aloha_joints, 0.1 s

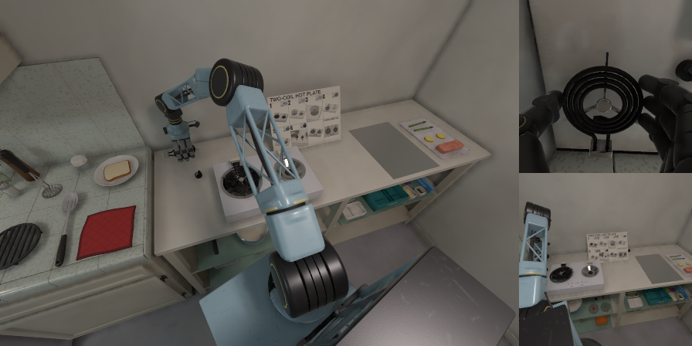R joints 15 60 32 70 -32 58 -144, 900 33 72, 1 1 -100, -96 27 -1, 109, tips 0 -69 176, 30 52 178, 0 63 178, -30 61 178. Torso joints 554. Camera 5 161 841, 54 -36 -76, -55 -83 0
[0.257, 1.040, 0.553, 1.219, -0.555, 1.016, -2.511, 0.71, 0.000, -0.069, 0.176, 0.030, 0.052, 0.178, 0.000, 0.063, 0.178, -0.030, 0.061, 0.178, 0.554]

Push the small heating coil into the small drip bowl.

[0.262, 1.027, 0.555, 1.231, -0.553, 1.012, -2.507, 0.62, 0.000, -0.041, 0.176, 0.030, 0.044, 0.178, 0.000, 0.046, 0.177, -0.030, 0.042, 0.177, 0.554]
